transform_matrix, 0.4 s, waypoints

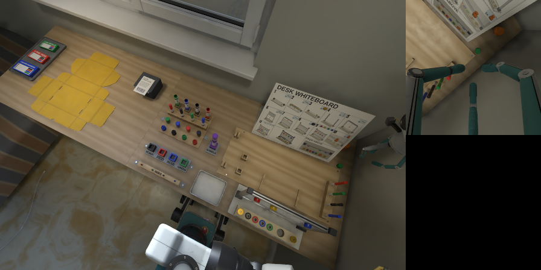R 668 -508 227, 3 -11 -99, 29 -95 12, 36, tips 0 -24 199, 21 12 200, -21 12 200. Base. Camera 231 14 924, 32 16 -93, 42 -91 -1
matrix: 0.957 0.288 0.035 0.668 0.290 -0.950 -0.111 -0.508 0.001 0.116 -0.993 0.227; gripper: 0.036; thumb: 0.000 -0.024 0.199; index: 0.021 0.012 0.200; middle: -0.021 0.012 0.200
base: 0.000 0.000 0.000

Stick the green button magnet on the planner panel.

matrix: 0.968 0.250 0.030 0.683 0.251 -0.961 -0.118 -0.504 0.000 0.122 -0.993 0.136; gripper: 0.035
